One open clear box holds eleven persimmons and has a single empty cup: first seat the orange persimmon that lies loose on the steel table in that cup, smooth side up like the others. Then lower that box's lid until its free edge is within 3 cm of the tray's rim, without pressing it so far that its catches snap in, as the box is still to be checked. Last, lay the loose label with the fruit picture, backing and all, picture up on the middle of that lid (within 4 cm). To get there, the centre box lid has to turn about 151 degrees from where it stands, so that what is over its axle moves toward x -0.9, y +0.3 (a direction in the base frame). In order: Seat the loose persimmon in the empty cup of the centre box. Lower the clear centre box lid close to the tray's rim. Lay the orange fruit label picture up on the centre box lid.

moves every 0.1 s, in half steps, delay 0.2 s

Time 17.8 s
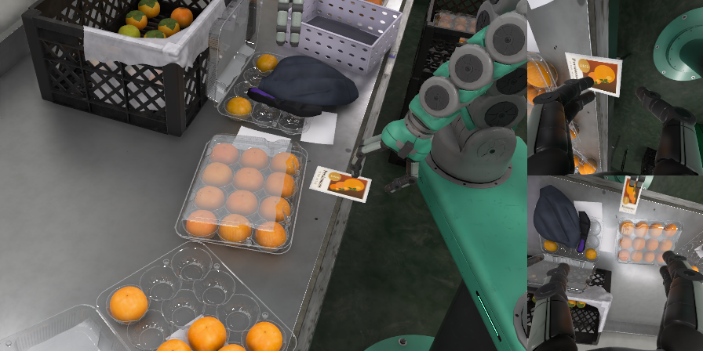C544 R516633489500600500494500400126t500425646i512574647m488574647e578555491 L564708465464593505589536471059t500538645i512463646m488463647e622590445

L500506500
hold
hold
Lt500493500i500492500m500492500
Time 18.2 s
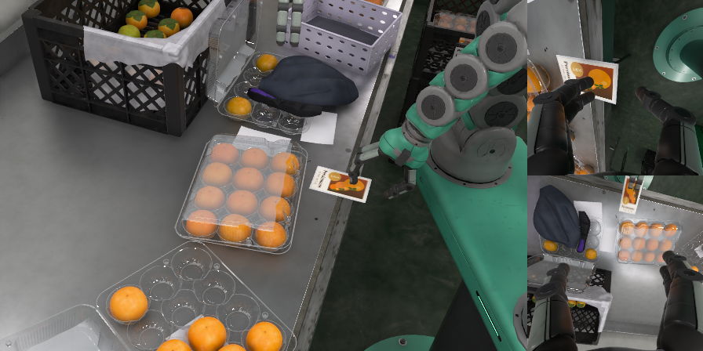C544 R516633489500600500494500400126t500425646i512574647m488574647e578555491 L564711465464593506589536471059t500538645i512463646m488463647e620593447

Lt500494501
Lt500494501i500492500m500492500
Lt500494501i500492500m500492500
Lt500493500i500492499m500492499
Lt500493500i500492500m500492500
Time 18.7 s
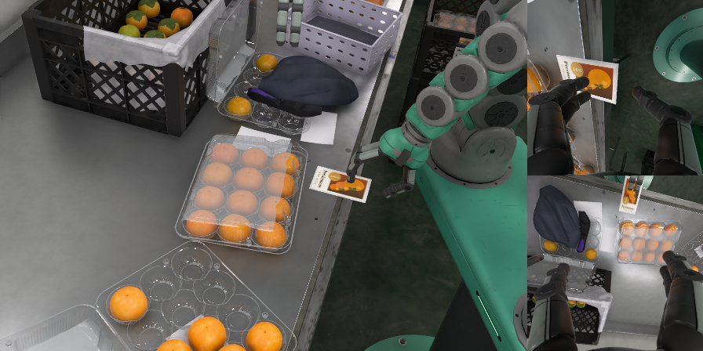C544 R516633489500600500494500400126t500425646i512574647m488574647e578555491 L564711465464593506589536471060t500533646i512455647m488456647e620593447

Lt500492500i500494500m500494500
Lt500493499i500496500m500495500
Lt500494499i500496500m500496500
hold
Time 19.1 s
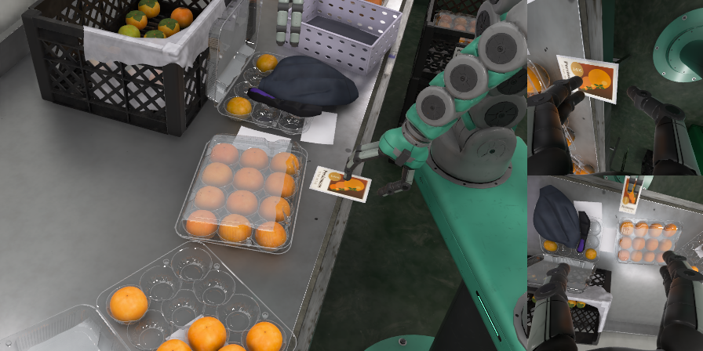C544 R516633489500600500494500400126t500425646i512574647m488574647e578555491 L564711465464593506589536471061t500525646i512447646m488447647e620593447

Lm500498500
hold
L500502500
L494514501500500503500
L488528503
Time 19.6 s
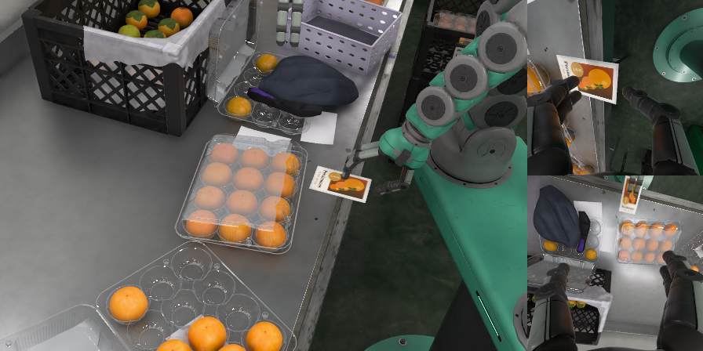C544 R516633489500600500494500400126t500425646i512574647m488574647e578555491 L564711465464593506589536471059t500519645i512443647m488443647e620593447

L482532507502500507500
L480528507504500508500
L478516506503500510500
L478504506503500510500
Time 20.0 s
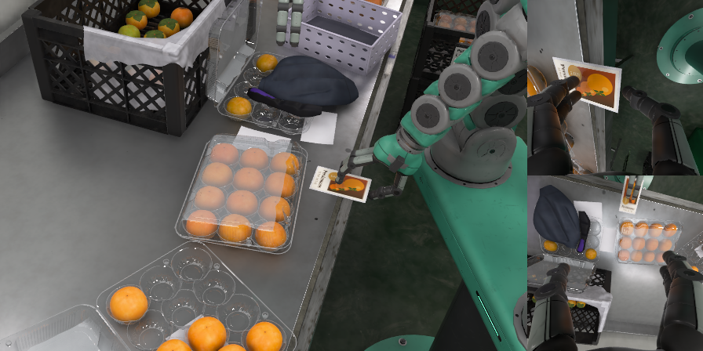C544 R516633489500600500494500400126t500425646i512574647m488574647e578555491 L561717466461592507588539472059t500519645i512443647m488443647e617597450

L486492505
L493484502
hold
L498496499
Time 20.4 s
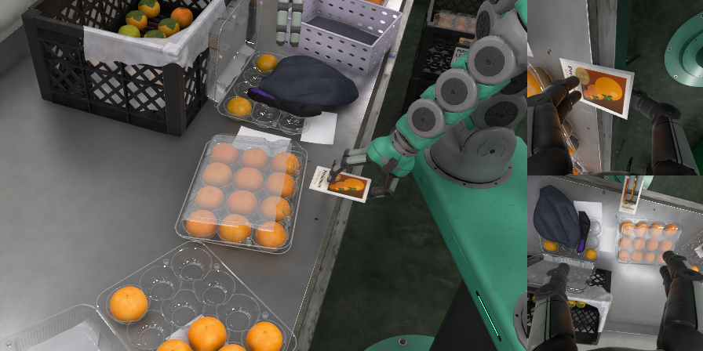C544 R516633489500600500494500400126t500425646i512574647m488574647e578555491 L557717467457590508586543472059t500519645i512443647m488443647e617600453

hold
hold
hold
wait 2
Le492496497
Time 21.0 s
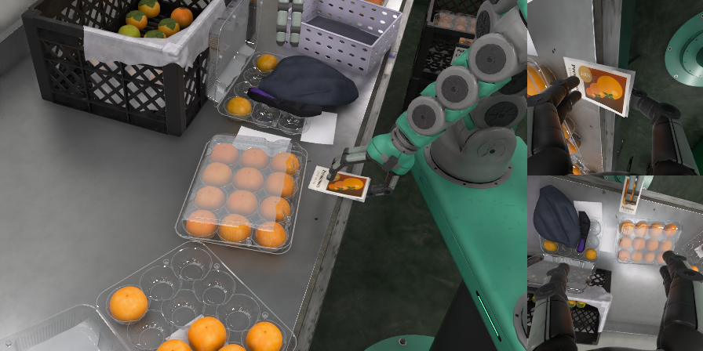C544 R516633489500600500494500400126t500425646i512574647m488574647e578555491 L557716467457590508586543472059t500519645i512443647m488443647e617599452

hold
hold
Le492496497
hold
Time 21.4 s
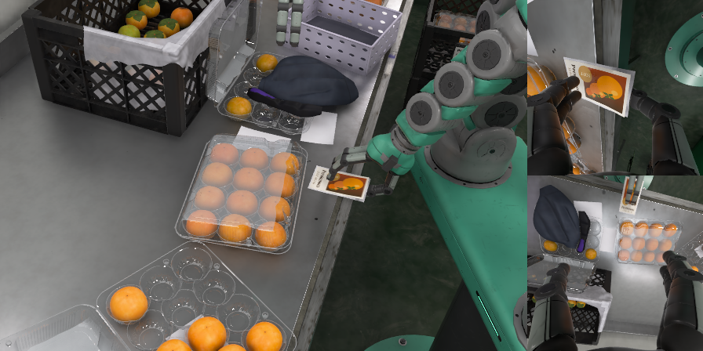C544 R516633489500600500494500400126t500425646i512574647m488574647e578555491 L557716467457590508586544472059t500519645i512443647m488443647e616598451

Le491496495
hold
Le491496495
hold
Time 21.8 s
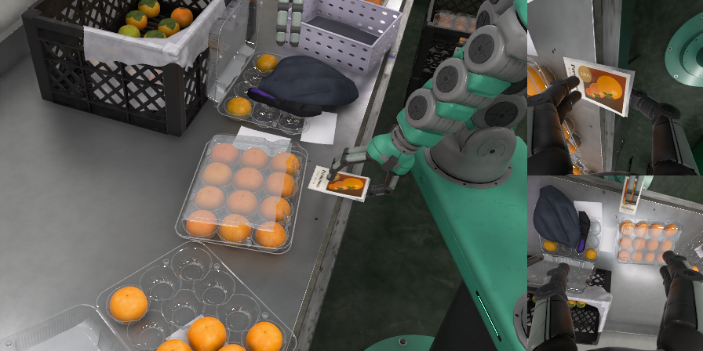C544 R516633489500600500494500400126t500425646i512574647m488574647e578555491 L557716467457590508586544472059t500519645i512443647m488443647e615598451

Le491496495
Le489496494
Le488496493
Le488496493
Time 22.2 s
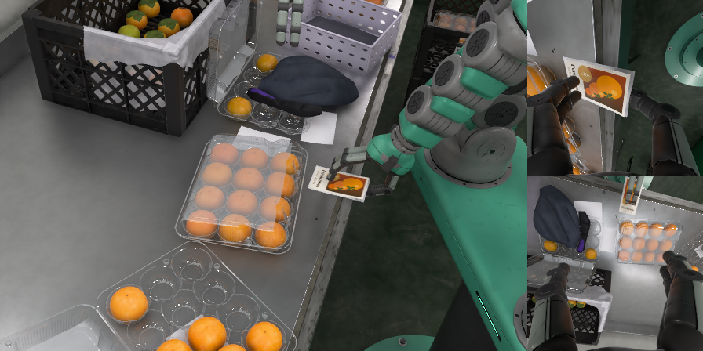C544 R516633489500600500494500400126t500425646i512574647m488574647e578555491 L557716467457590508586543472059t500519645i512443647m488443647e614597450

Li500501500m500501500e488496493
L500494503i500507500m500507500
L499486502i500512500m500512500e488486483
L497480500502500501500i500512500m500512500e490482480
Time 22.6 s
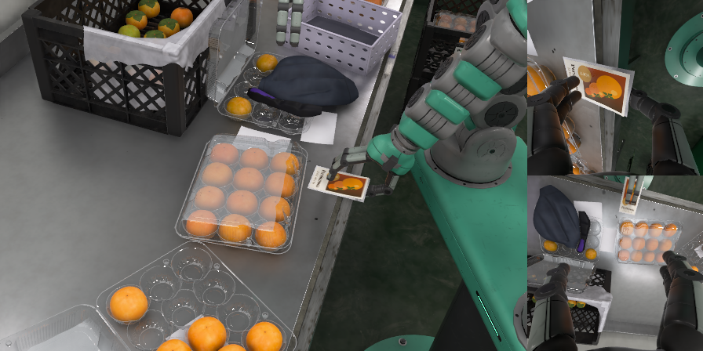C544 R516633489500600500494500400126t500425646i512574647m488574647e578555491 L557716467457590508586544472059t500519645i512443647m488443647e611596448

L497478500i500512500m500512500
L496476502500500503500i500512500m500512500
L495474504501500506500i500512500m500512500
L495474504502500507500i500512500m500512500
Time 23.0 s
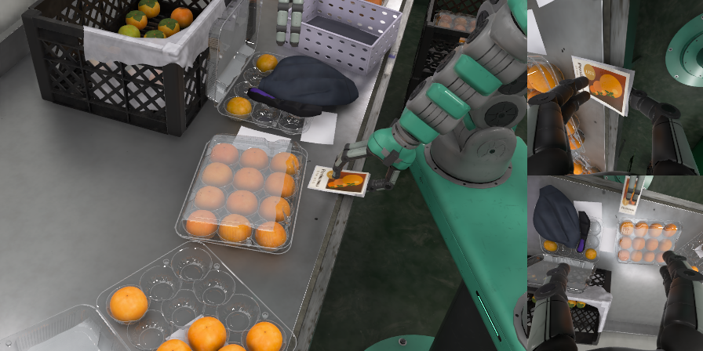C544 R516633489500600500494500400126t500425646i512574647m488574647e578555491 L556711467456590509585544472044t500519645i512458647m488458647e609593444

L492474504502500507500i500512500m500512500
L489474504502500507500i500512500m500512500
L488474503503500510500i500512500m500512500
L488474503504500511500t500497499i500501499m500501499
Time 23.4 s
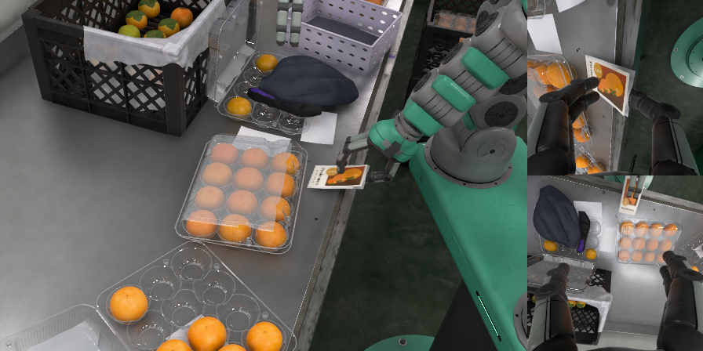C544 R516633489500600500494500400126t500425646i512574647m488574647e578555491 L555706468452587510583548473030t500519645i512472647m488472647e612590442

L489476504504500511500t500500501i500501500m500501500
L491478505503500510500t500501500i500501500m500501500
L492480504503500510500t500498499i500505499m500505499
L490484503503500510500t500501500i500500501m500501500
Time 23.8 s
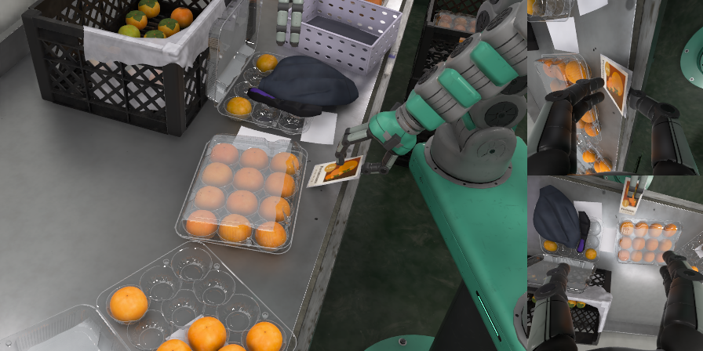C544 R516633489500600500494500400126t500425646i512574647m488574647e578555491 L552700468446583512579555474024t500518645i512477646m488477646e618589442

L492490501502500507500i500500501
L496496499502498504500t500497500i500502500m500502500
L498498499t500492498i500506498m500506499
Lt500501500i500503499m500502500
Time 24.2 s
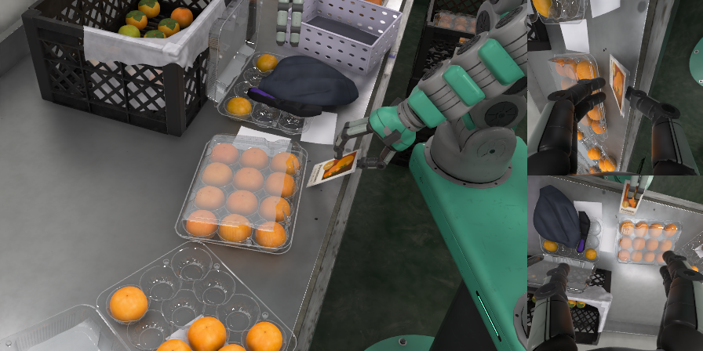C544 R516633489500600500494500400126t500425646i512574647m488574647e578555491 L550697469442580514576560475022t500519645i512479647m488479646e623590443

Lt500504501
Li500499501m500499501
hold
hold
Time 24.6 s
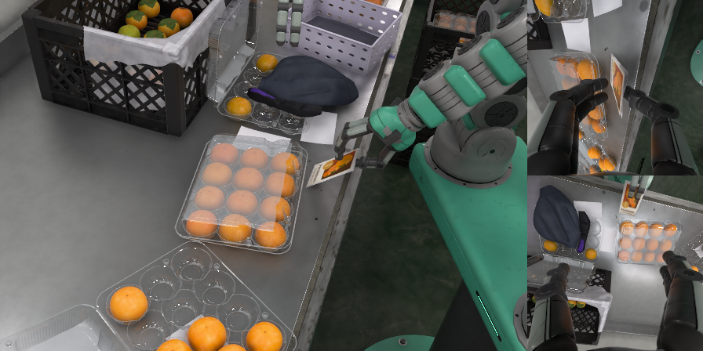C544 R516633489500600500494500400126t500425646i512574647m488574647e578555491 L550697469441580513576560476018t500518645i512483646m488482646e624591443

Lt500495500i500504500m500505500
Li500505500
Lt500495500i500505500m500505500
Lt500495500i500505500m500505500
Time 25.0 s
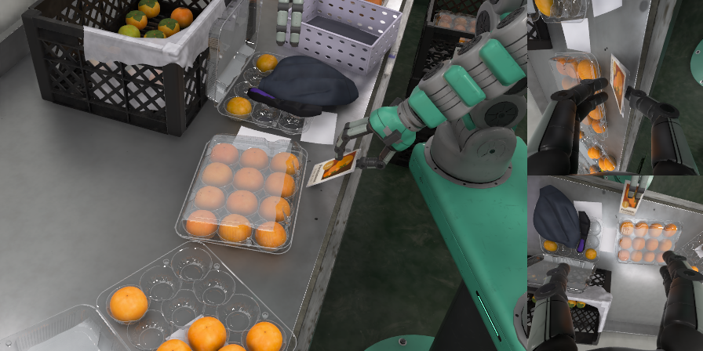C544 R516633489500600500494500400126t500425646i512574647m488574647e578555491 L550697469441580513576560476016t500517646i512483647m488484647e624591443

Lt500495500i500505500m500505500
Lt500495500i500505500m500505500
Lt500495500i500505500m500505500
Lt500495500i500505500m500505500
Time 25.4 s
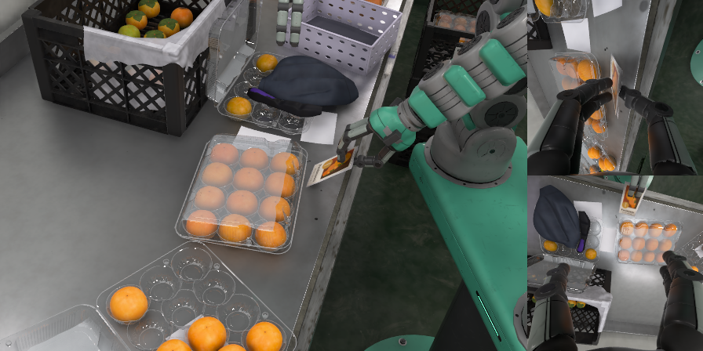C544 R516633489500600500494500400126t500425646i512574647m488574647e578555491 L550697469441580513576560476004t500511646i512489647m488490647e624591443

Lt500499500i500501500m500501500
Lt500496498i500503498m500503498
Lt500495497i500504498m500504498
Lt500493497i500505498m500505498
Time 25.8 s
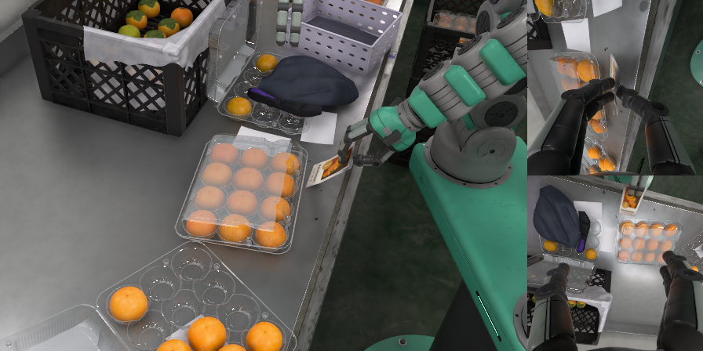C544 R516633489500600500494500400126t500425646i512574647m488574647e578555491 L550697469441580513576560476000t500508646i512492647m488492647e624591443

hold
hold
L497482500499500502500m500505498e486482482
L494464498499498502500
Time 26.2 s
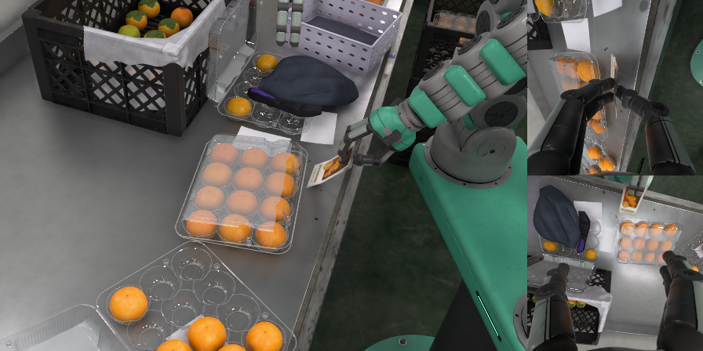C544 R516633489500600500494500400126t500425646i512574647m488574647e578555491 L550697469441580513576560476000t500507645i512492647m488493647e624591443

L488444496500496503500
L486432499500496503500
L484426498499494504500
L485428496499494504500
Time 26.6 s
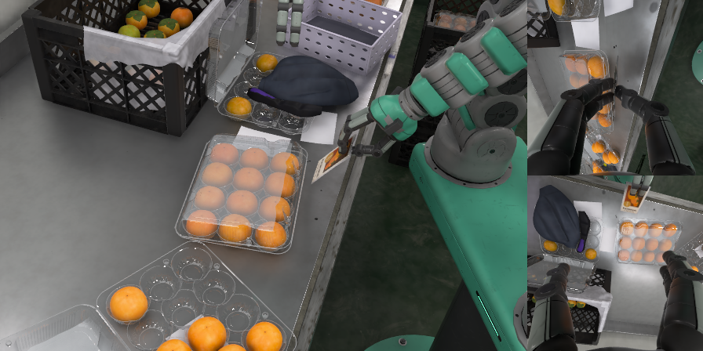C544 R516633489500600500494500400126t500425646i512574647m488574647e578555491 L549689468440579513576561477000t500507645i512492647m488493647e620584437

L488438496499494504500
L491450498
L494472498
hold
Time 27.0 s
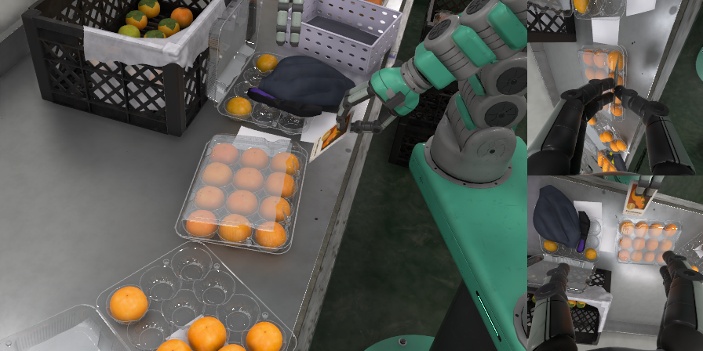C544 R516633489500600500494500400126t500425646i512574647m488574647e578555491 L546676468439578511576562480000t500507645i512492647m488493647e616576425

hold
L500500500500498503500
L500500500
L500500500500500500500
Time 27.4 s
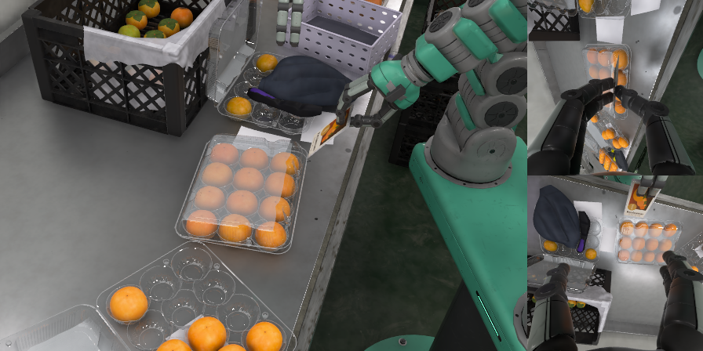C544 R516633489500600500494500400126t500425646i512574647m488574647e578555491 L545672468438578510575563480000t500507645i512492647m488493647e615574423

hold
hold
hold
L475502493499494504500e491506511
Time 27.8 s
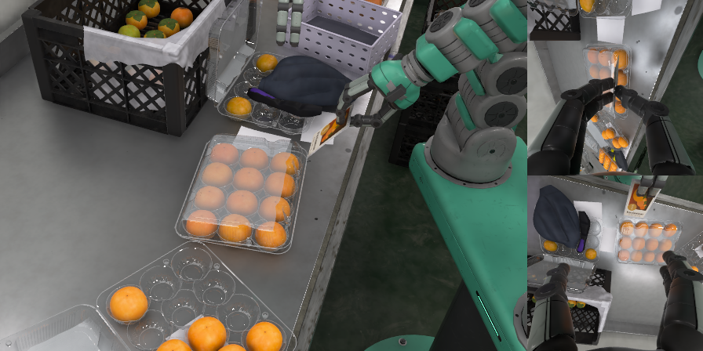C544 R516633489500600500494500400126t500425646i512574647m488574647e578555491 L545672468437577510575563480000t500507645i512492647m488493647e616574423

L448504485501488508500
L425506480501484511500
L410506476503480512500
L400506476503478515500
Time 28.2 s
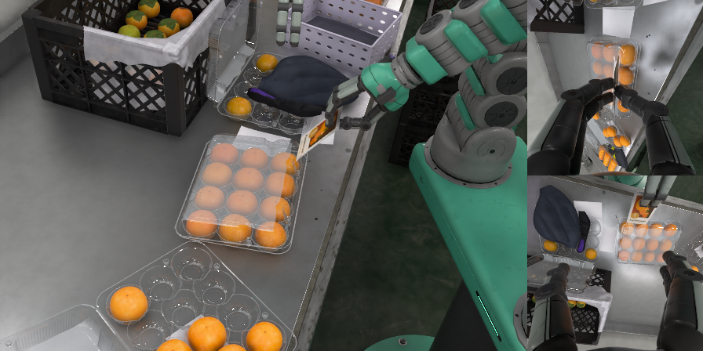C544 R516633489500600500494500400126t500425646i512574647m488574647e578555491 L540672466435576507574565483000t500507645i512492647m488493647e614576426

L397508473502478517500
L397506476502478517500e466540560
L403506478502480517500e460542555
L419512481503484515500e468544551
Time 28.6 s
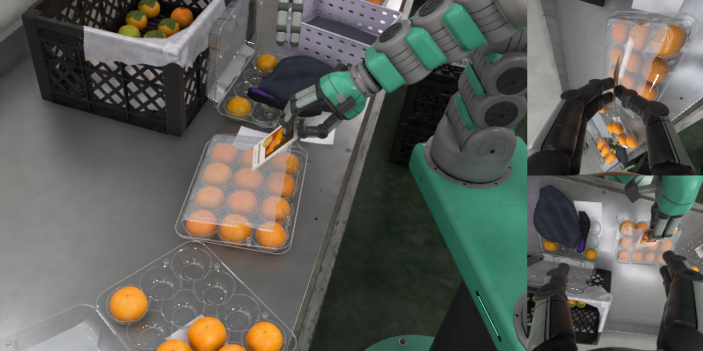C544 R516633489500600500494500400126t500425646i512574647m488574647e579555491 L517674459427569496569573497000t500507645i512492647m488493647e608581437

L439520484503488512500
L466534492501492508500
L492542497
L510540503
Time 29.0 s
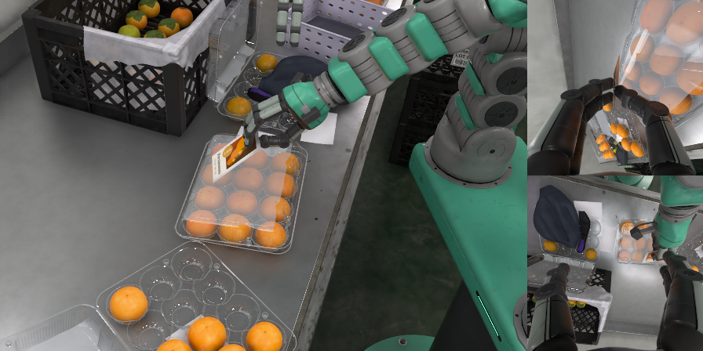C544 R516633489500600500494500400126t500425646i512574647m488574647e579555491 L502678455423563488563578505000t500507645i512492647m488493647e599589447

L518536503
L517534501
L516534499
L513530500
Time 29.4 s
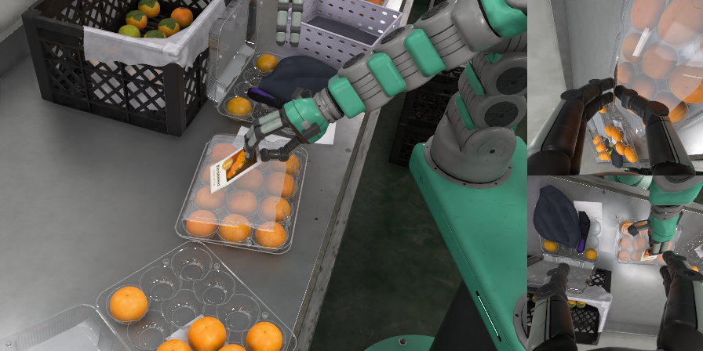C544 R516633489500600500494500400126t500425646i512574647m488574647e578555491 L504686455422561487561579505000t500507645i512492647m488493647e603599455

L510526500
L504514501
L502506501
hold
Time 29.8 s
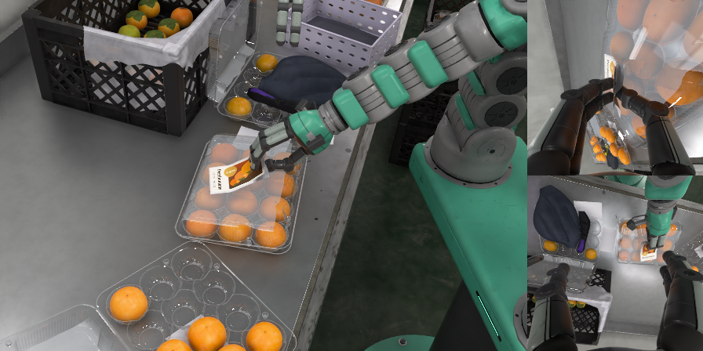C544 R516633489500600500494500400126t500425646i512574647m488574647e578555491 L506692455422561487561579505000t500507645i512492647m488493647e606605459

hold
hold
hold
hold
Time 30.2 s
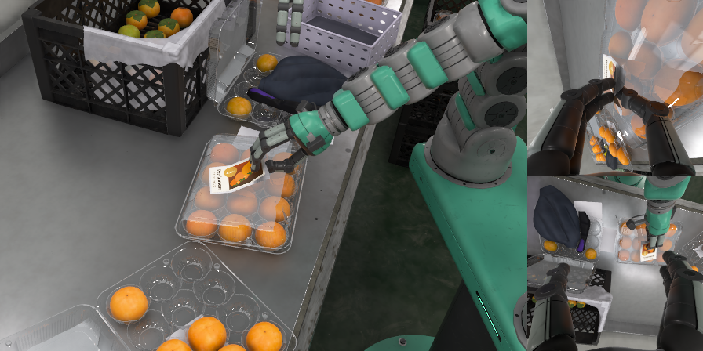C544 R516633489500600500494500400126t500425646i512574647m488574647e578555491 L506692455422561488561579505000t500507645i512492647m488493647e606606459

L502498501t500497499i500503499m500503499
L504498501t500499500i500501500m500501500
L506498499t500501500i500499500m500499500
L510496500t500502500i500498500m500498500
L519494502t500502500i500497500m500497500
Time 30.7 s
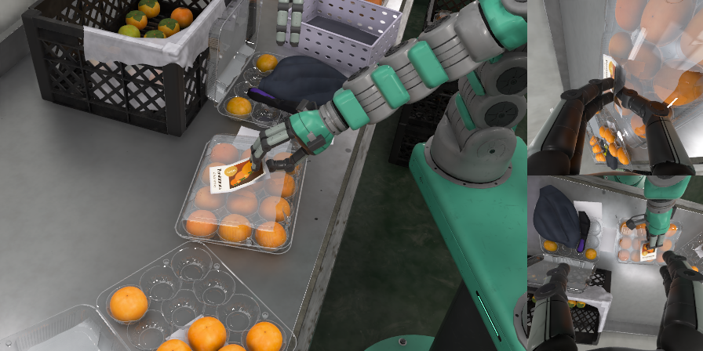C544 R516633489500600500494500400126t500425646i512574647m488574647e578555491 L507692455422561488561579505000t500507646i512492647m488493647e606605459

L528492504t500503500i500497500m500497500e517482491
L538488504500500497500t500509500i500492500m500492500
L543480503499500494500t500513500i500487500m500487500
L541466499501498488500t500517500i500483500m500484500
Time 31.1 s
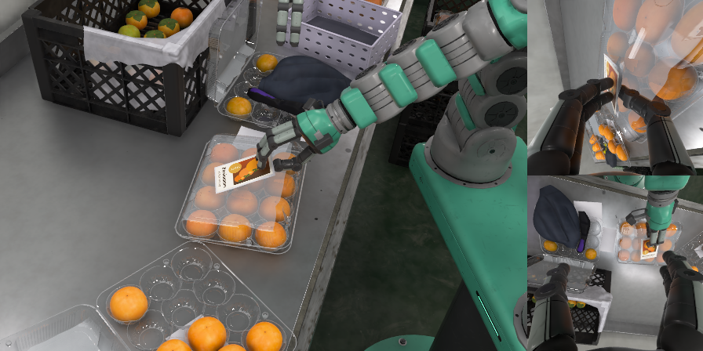C544 R516633489500600500494500400126t500425646i512574647m488574647e578555491 L510690456422561488561579506003t500510646i512489647m488490647e610604458

L535448494501498483500t500518500i500482500m500482500
L527426485500498477500t500515500i500485500m500485500e454396389
L520410477501500473500t500510499e457402379
L515402471502500474500e462414375
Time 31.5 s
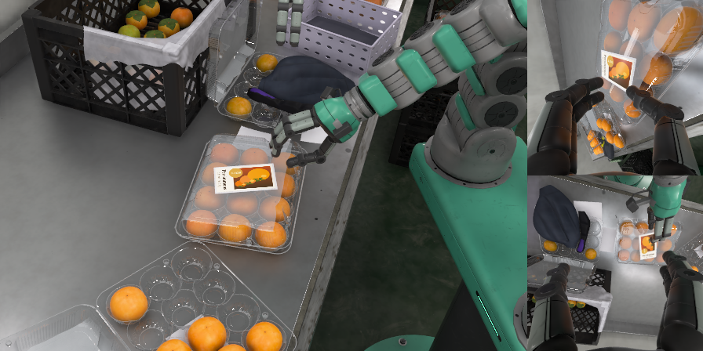C544 R516633489500600500494500400126t500425646i512574647m488574647e578555491 L519684456427567488567574506037t500527646i512473647m488474647e609590447

L513412467501500476500
L509426472500498480500
L506448476500498487500
L501472488
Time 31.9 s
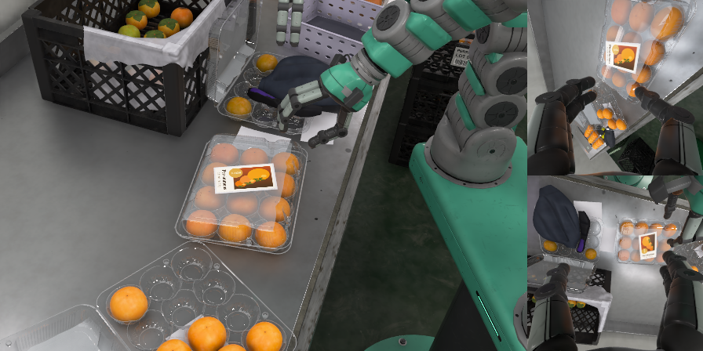C544 R516633489500600500494500400126t500425646i512574647m488574647e579555491 L523665450440579490579561507055t500537645i512464647m488465647e601572421

L501490496498500499500
L500498500
hold
hold
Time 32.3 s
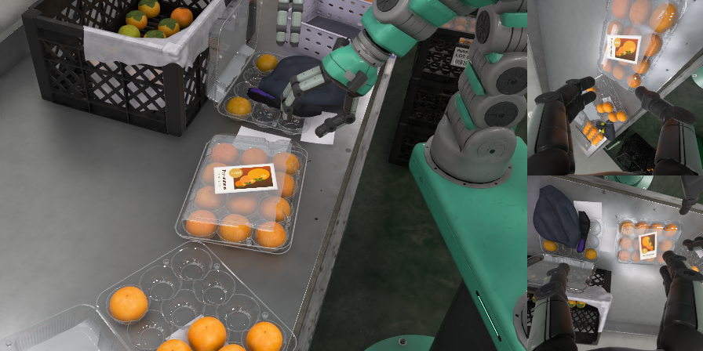C544 R516633489500600500494500400126t500425646i512574647m488574647e578555491 L524658447445583490583556507056t500537645i512464647m488465647e599569413

hold
hold
hold
hold
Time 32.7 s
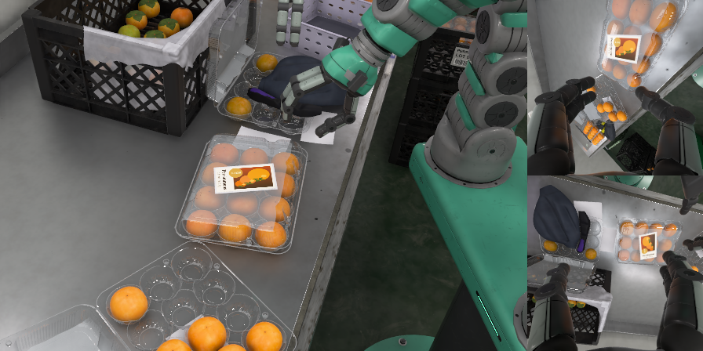C544 R516633489500600500494500400126t500425646i512574647m488574647e578555491 L524658447445583490582556507056t500537645i512464647m488465647e599569413

hold
hold
hold
hold
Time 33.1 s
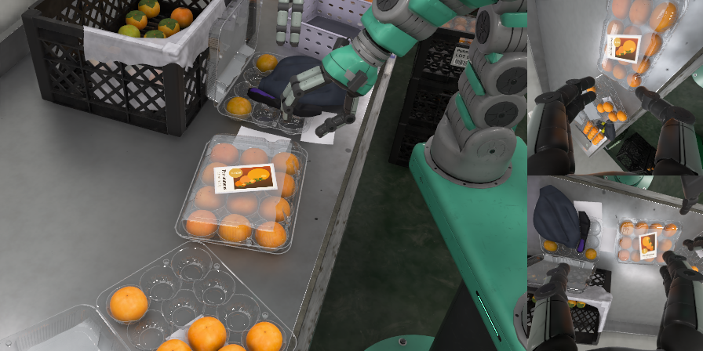C544 R516633489500600500494500400126t500425646i512574647m488574647e578555491 L524658447445583490582556507056t500537645i512464647m488465647e599569413

done
